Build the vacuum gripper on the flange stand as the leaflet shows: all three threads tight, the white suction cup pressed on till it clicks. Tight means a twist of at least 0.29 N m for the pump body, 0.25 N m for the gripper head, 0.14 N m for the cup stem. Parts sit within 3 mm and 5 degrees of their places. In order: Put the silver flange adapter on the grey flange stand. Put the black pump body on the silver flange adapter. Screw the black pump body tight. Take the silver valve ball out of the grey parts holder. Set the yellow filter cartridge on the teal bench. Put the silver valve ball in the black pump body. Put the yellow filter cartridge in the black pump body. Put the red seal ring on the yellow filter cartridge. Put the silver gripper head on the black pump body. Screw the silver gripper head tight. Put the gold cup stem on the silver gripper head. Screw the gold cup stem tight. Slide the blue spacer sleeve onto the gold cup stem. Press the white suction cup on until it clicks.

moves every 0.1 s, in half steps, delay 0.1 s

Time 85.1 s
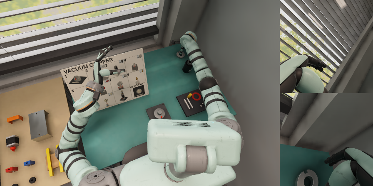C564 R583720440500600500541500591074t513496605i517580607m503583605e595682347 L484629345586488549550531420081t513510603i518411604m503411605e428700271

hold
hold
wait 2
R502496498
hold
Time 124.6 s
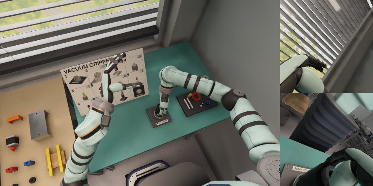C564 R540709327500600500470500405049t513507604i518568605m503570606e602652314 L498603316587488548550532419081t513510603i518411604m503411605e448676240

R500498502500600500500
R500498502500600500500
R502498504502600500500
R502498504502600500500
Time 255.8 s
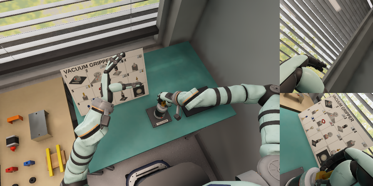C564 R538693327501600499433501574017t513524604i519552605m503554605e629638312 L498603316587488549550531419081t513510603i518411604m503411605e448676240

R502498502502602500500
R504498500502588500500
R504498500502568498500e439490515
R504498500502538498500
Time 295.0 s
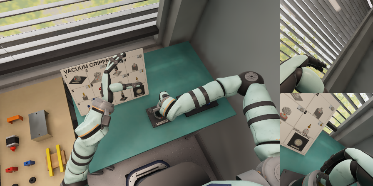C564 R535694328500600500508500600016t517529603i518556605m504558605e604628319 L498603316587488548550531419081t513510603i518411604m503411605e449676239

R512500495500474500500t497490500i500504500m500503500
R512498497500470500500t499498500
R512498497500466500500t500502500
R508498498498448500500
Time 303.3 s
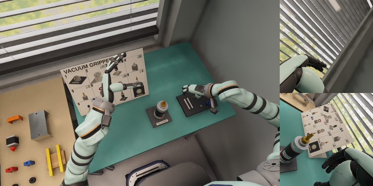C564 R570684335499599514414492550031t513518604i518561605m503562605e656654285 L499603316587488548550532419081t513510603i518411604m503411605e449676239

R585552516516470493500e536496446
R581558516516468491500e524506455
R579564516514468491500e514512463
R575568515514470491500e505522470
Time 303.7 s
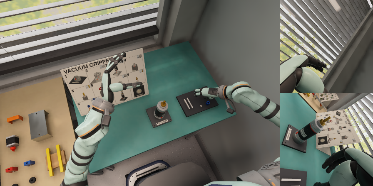C564 R590696339498597524404491527032t513517604i518562605m503562605e665653273 L498603316587488548550531419081t513510603i518411604m503411605e449676239

R571570515516470491500e497532474
R565574513516470489500
R556574509514472489500
R542560506512478491500
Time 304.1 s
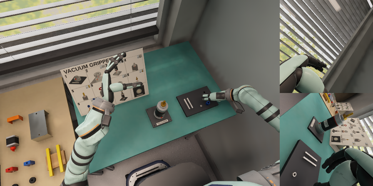C564 R606713343497594534400495504032t513517604i518562605m503562605e664660267 L499603316587488549550531419081t513510603i518411604m503411605e449676239

R528542503510484492500
R512518499
R502502498
hold
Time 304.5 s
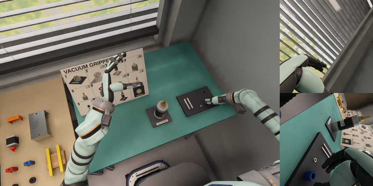C564 R613723344496592539400500491032t513517604i518562605m503562605e662665266 L499603316587488549550531419081t513510603i518411604m503411605e449676239

hold
hold
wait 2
R498494500
hold
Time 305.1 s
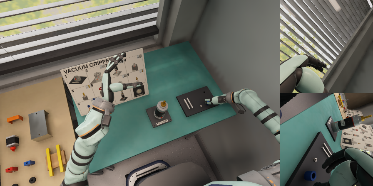C564 R613723344497592539400500491032t513517604i518562605m503562605e662665266 L499603316587488549550531419081t513510603i518411604m503411605e449676239

hold
hold
R500514496
R500532496
R498532496
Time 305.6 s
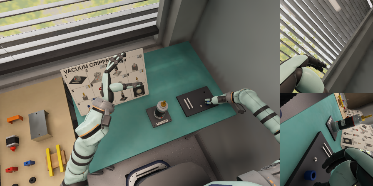C564 R613724345497592539400500491032t513517604i518562605m503562605e661666266 L498603316587488549550531419081t513510603i518411604m503411605e449676239

R498524496
R500512498
hold
hold
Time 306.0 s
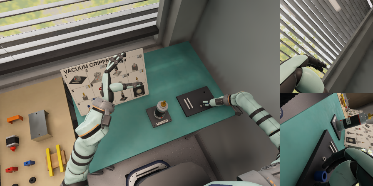C564 R613730345497592539400500491032t513517604i518562605m503562605e658669266 L499603316587488549550531419081t513510603i518411604m503411605e449676239

hold
Rt500505500i500495500m500495500
Rt500510500i500491500
Rt500504500i500496500m500495500
Rt500503500i500495500m500495500
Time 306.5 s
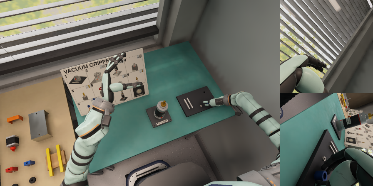C564 R613730345497592539400500491021t513523604i518556605m503557605e658669266 L499603316587488549550531419081t513510603i518411604m503411605e449676239

Rt500502500m500495500
hold
Rt500499500i500499500m500500499
Rt500503499i500497499m500499499
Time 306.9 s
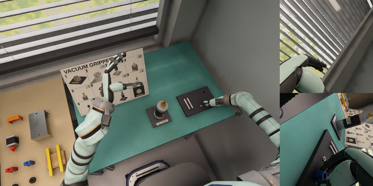C564 R613730345497592539400500491017t513524604i518553605m503553605e658669266 L499603316587488549550531419081t513510603i518411604m503411605e449676239

Rt500506499i499496499
Rt500504499i500497499
hold
Rt501502499
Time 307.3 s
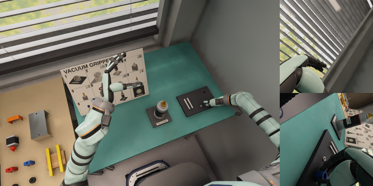C564 R613730345497592539400500491015t512525604i518552605m503553605e658669266 L499603316587488549550531419081t513510603i518411604m503411605e449676239

hold
Rt501503500m500499500
hold
hold
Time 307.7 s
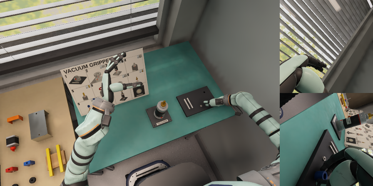C564 R613730345497592539400500491016t513524604i518552605m503552605e658669266 L499603316587488549550531419081t513510603i518411604m503411605e449676239

R496484496t500505499m500498500
R490458494i499497500
R482434493500498502500
R472416491t501506499i499496499m500498499
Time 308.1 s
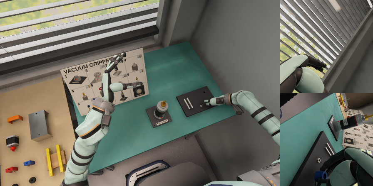C564 R612724344497592539400500491015t513525604i518552605m503552605e660667266 L499603316587488548550531419081t513510603i518411604m503411605e449676239

R459408490500500500500i500495498
R449412486t501507498m500497499
R439418485t501508498i500495499
R433424483
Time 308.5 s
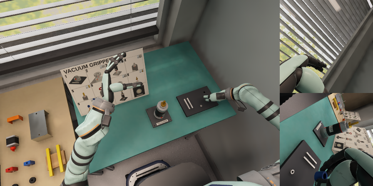C564 R602706342497592539400501491014t513525604i518551605m503551605e665657268 L499603316587488548550531419081t513510603i518411604m503411605e449676239

R429428481i499494499
R425434479
R419442478t500506498i500496498
R415446476t500505499i500497499e470502545
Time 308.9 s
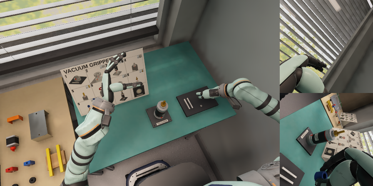C564 R586691338497592539400501491014t513525604i517551606m503551605e664650276 L499603316587488549550531419081t513510603i518411604m503411605e449676239

R413452476t500504499m501499500e460510550
R411458476t501506499i500496499m501498500e452512554
R409466474m500498499e444516555
R407472474t501505499e434518555
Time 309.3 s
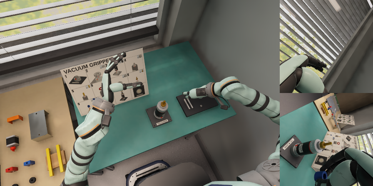C564 R566682334497592539400501491014t513525604i518552606m504551605e656651287 L498603316587488549550531419081t513510603i518411604m503411605e449676239

R405478474t500504499i500497499e426522553
R405488474t500503499i499498499
R419494476m500499500
R439496481t501505499
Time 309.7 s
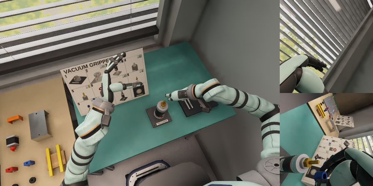C564 R545679329497592539400501491015t513524604i518551605m503551605e640655300 L498603316587488549550531419081t513510603i518411604m503411605e449676239

R463498488t501508498i500496499m501498499
R488498493t501509498i500495499m501497499
hold
Rm500497499
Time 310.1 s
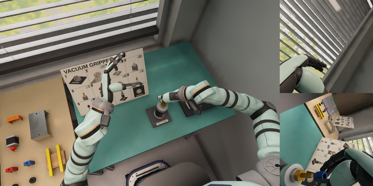C564 R538679327497592539400500491014t513525604i518552605m504551605e632657304 L498603316587488549550531419081t513510603i518411604m503411605e449676239

Rt500504499i500497499m500498499
hold
R500498498498500502500
R500506498488500503500t500504499
